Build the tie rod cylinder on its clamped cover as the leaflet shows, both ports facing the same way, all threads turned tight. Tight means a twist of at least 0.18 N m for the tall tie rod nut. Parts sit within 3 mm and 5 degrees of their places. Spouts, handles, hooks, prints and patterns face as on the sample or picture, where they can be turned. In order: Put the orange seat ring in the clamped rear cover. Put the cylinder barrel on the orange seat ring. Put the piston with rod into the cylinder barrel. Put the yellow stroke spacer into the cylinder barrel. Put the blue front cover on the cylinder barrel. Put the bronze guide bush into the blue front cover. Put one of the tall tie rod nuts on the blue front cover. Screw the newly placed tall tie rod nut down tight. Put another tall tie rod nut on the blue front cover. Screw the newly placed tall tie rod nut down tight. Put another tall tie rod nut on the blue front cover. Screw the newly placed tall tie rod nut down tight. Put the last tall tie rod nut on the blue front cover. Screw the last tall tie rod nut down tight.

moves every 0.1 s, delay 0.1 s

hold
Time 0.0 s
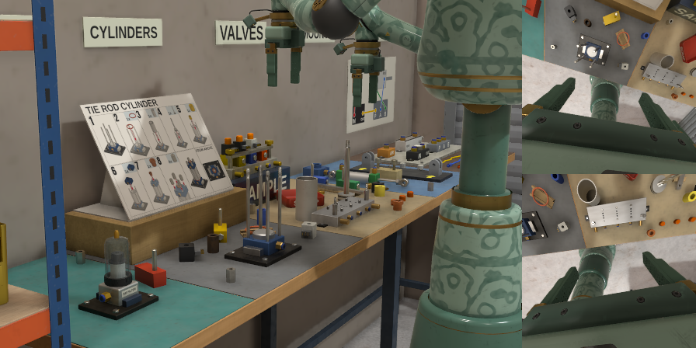C511 R564545720500600500546500589110e633511709 L511529668500600500546500589110e532491601

R500499500 L500499500
hold
Re499503500 Le499502500
hold
Re498507500 Le497504500
Re497508500 Le496504500
Re497509501 Le496506500
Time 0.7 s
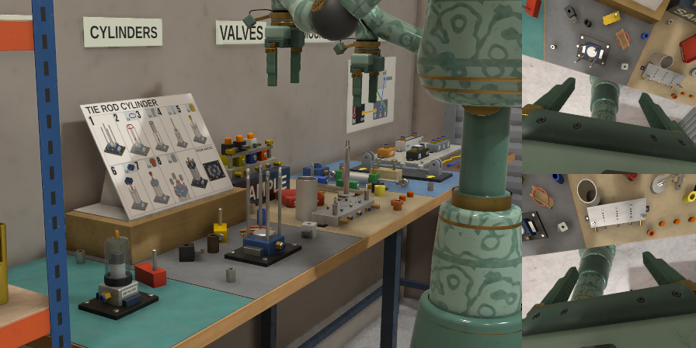C511 R564545720499600500546500589110e632513709 L510529668500600500546500589110e531491601

Re497509503 L501499500e495505500
Re497509507 L501499500e494505500
R500499500e498508513 Le493505500
Re499505523 Le492506500
Re500503531 Le491506500
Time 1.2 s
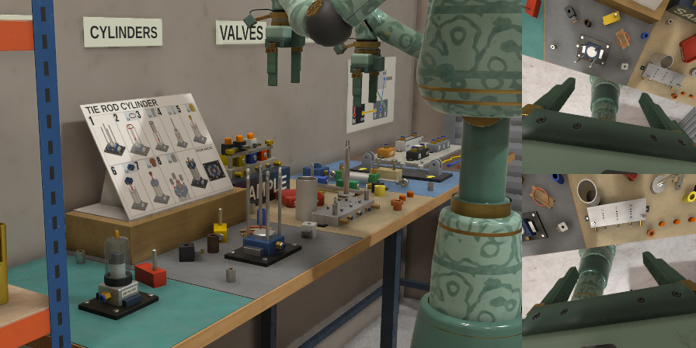C511 R564545720499600501546500589110e631517712 L511529668500600500547500589110e529494601

Re500501533 L500499500e490505500
Re499500533 Le489504500
Re497500531 Le489504499
Re496500530 Le488504499
Re495500528 Le488503499
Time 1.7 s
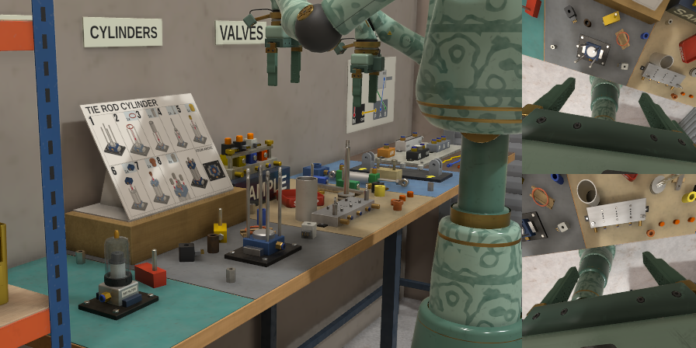C511 R564545720499600501546500589110e630518728 L511529668500600500547500589110e524497601

Re494499527 L501499500e488503499
Re493499524 Le488502500
Re493500522 Le488502499
R500499500e493500521 L500499500e489502500
Re493500519 Le489502500
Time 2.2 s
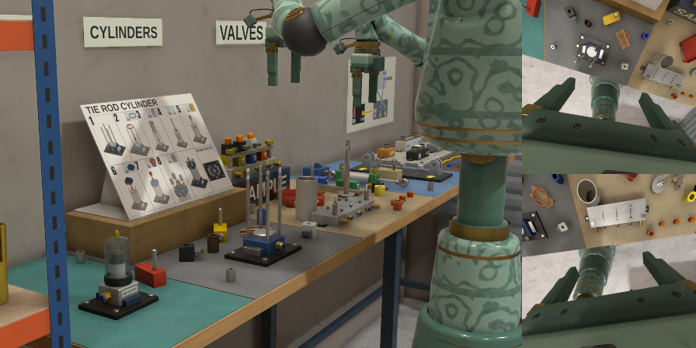C511 R564545720499600501546500589110e627518741 L511529668500600500547500588110e517499601

Re493500517 Le490501500
Re493500516 Le491501499
Re493500515 Le491502500
Re493500514 L501499500e492502500
Re493500513 Le492501500
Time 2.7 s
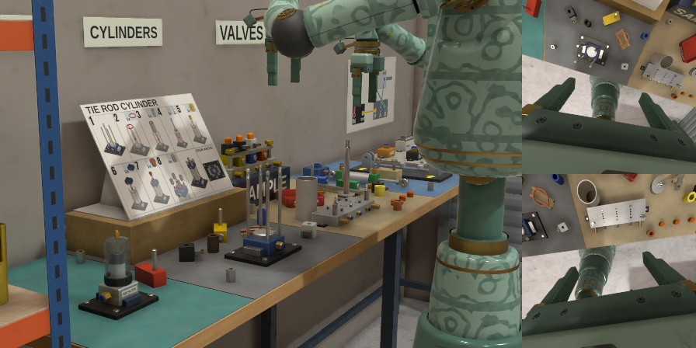C511 R564545720499600500546500589110e623518750 L511529668500600500547500589110e512500601

Re493500512 Le493501500
Re493501511 Le493502500
Re493501510 Le494502500
Re493501509 Le494502500
Re494501509 Le495502500
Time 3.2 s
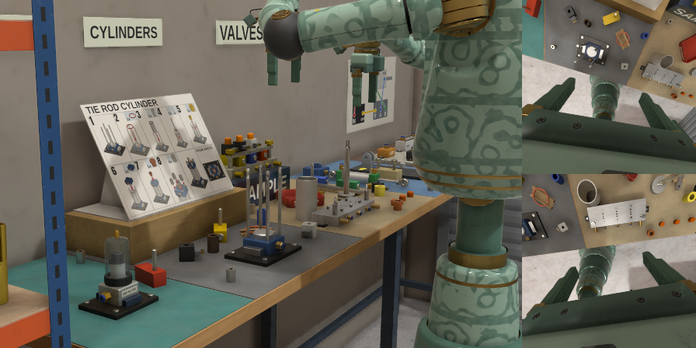C511 R564545719499600500546500589110e619519756 L511529668500600500547500588110e509500601

Re494501508 Le495502500
Re494501507 L501499500e495501500
Re494501507 L501499500501500500500e496502500
Re494501506 Le496502500
Re494502506 Le497502501
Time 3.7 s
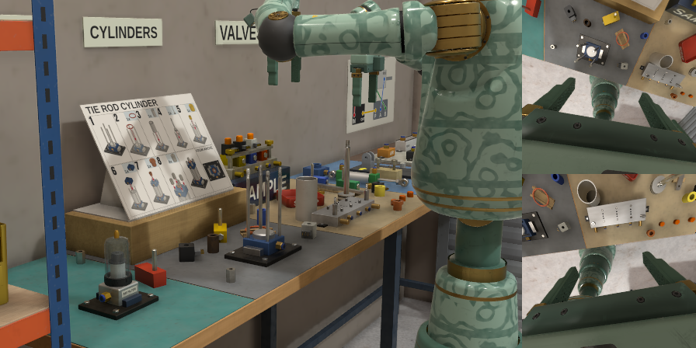C511 R564545720499600500546500589110e616519760 L511529668500600500547500588110e506501601

Re494502505 Le497502501
Re495502505 Le498502501
Re496501505 Le498502501
R501500500e495502504 Le498503501
Re496502503 Le499502501
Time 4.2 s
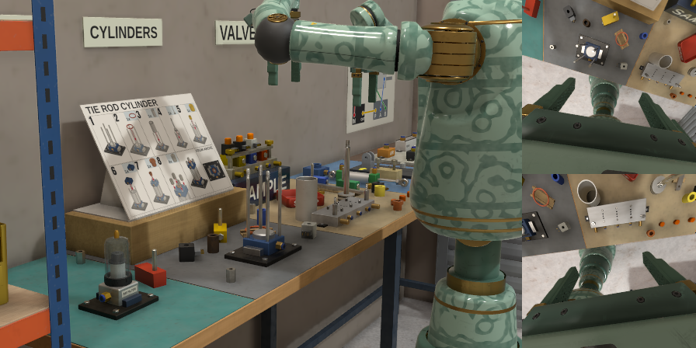C511 R564545720499600500546500589110e613520763 L511529668500600500547500588110e505502602

R500500500e497501503 Le499502501
Re498499502 Le499501501
Re499498502 L501501499e499502501
Re500496502 Le500501500
Re501496502 Le500502501
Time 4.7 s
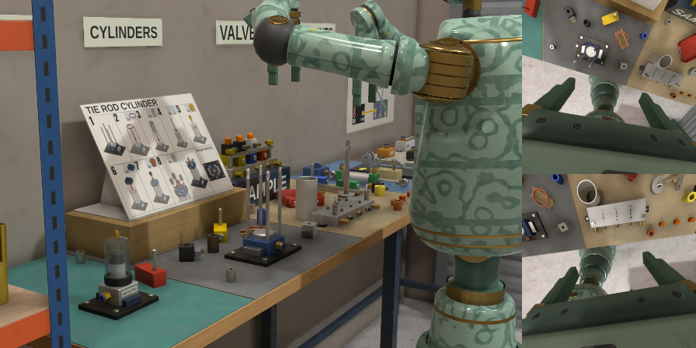C511 R564545720499600500546500589110e612520765 L511529668500600500547500588110e504503602

Re501496502 Le500502501
R500500500
hold
R500500500
Re501498500 Le500502500
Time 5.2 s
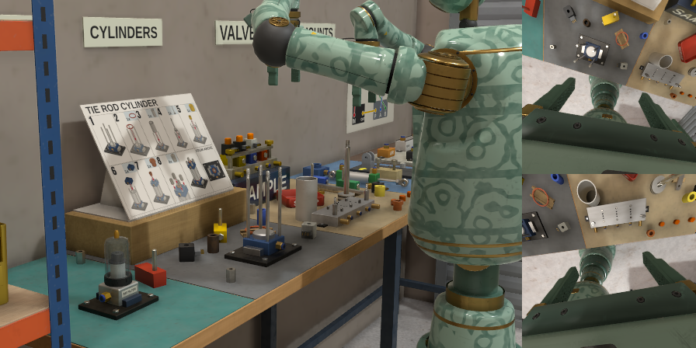C511 R564545720499600500546500589110e612518765 L510529668500600500547500588110e504503602

hold
hold
hold
hold
B499501501
B495504511
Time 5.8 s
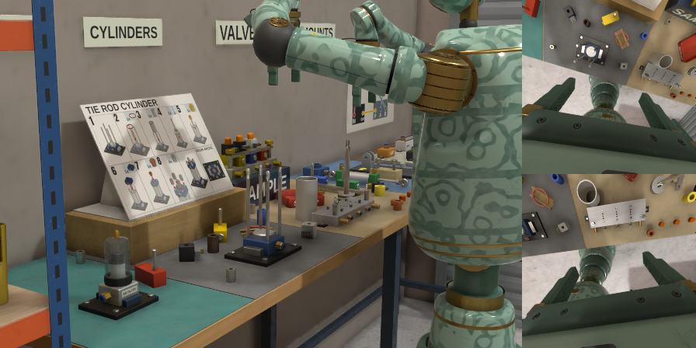C511 R564545720499600500546500589110e613518766 L511529668500600500547500588110e504504602

B487511528
B478518546
B472522557
B472522558
B476519550
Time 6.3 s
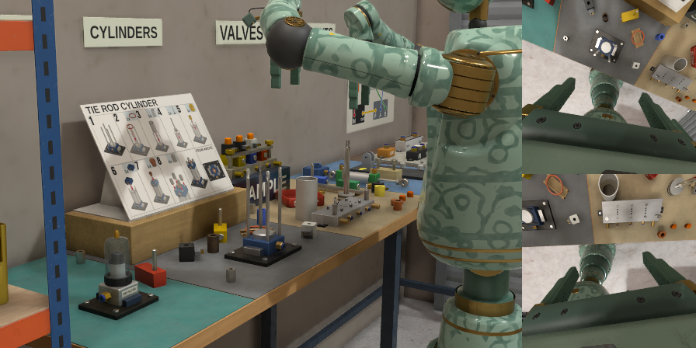C511 R558545703499600500535500594110e601518755 L511529646500600500536500593110e512504580

B484513533
B493506515
hold
hold
hold
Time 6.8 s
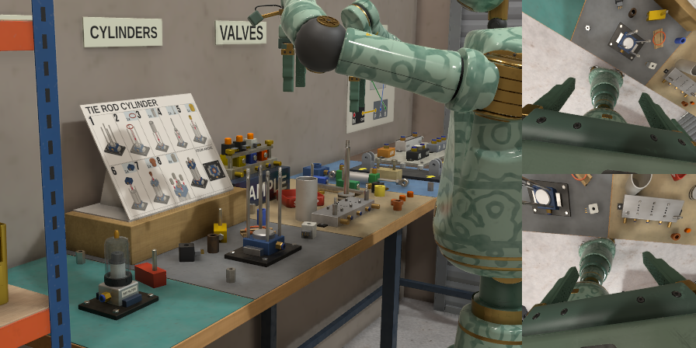C511 R555545688499600500525500597110e592518744 L514529626500600501526499597110e522504561

hold
hold
hold
hold
hold
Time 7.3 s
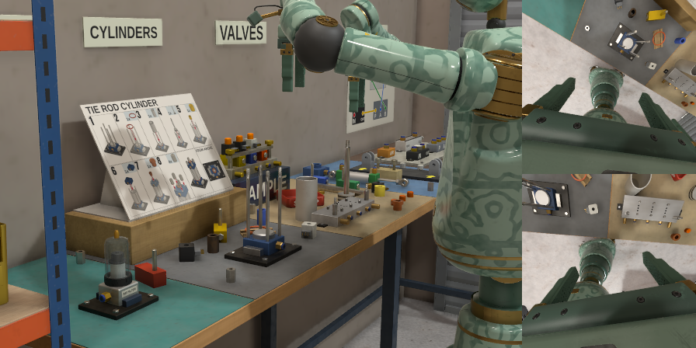C511 R555545689499600500525500597110e592518744 L514529627500600500526500597110e522504561

hold
R499501499500496499500 L500502493500499500496
R496504500499492498500 L498506486500498500486e500499482
R491508500499486496500e494501497 L496512473500497500500e500497468
R488511499499480494496e491498495 L494516462500496500487e502498457
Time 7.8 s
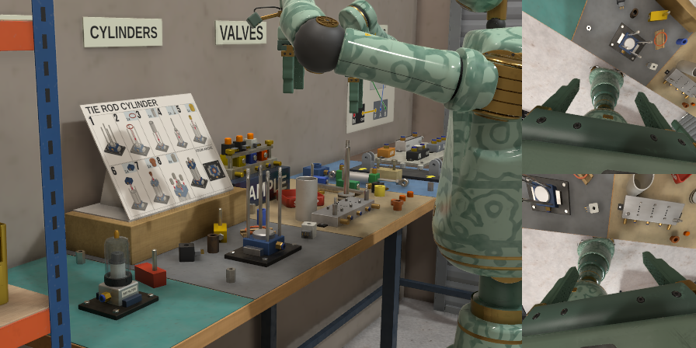C511 R554546689501600500520500598110e591519744 L514530624500600500525500597096e522504558

R486512499500476493500e488498493 L493519454500494500500e507501451
R485513500500475493500e486497491 L493520452500494500488e509507450
R484514501501475493500e485496490 L493521451500494500500e508515453
R484514502502474494497e484496489 L493522451500493499488
R484514502503474494500e483497488 L493522450499493499500
